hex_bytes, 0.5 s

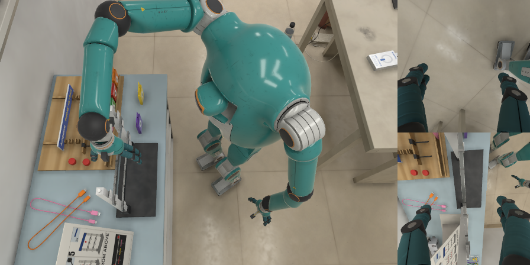R -238 867 285, 0 100 -1, 100 0 2, 125, tips 0 -72 147, 12 69 148, -12 72 147. L 359 1565 222, 0 100 0, -55 0 84, 126, tips 0 75 145, 12 -74 147, -12 -74 147. Base. Camera 1916, 2 92 40, 100 -3 0

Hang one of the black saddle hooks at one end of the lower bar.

7FA9116828008008003168008D380080072B80680072D803800800800800800800000800800800800800800800800800800800800
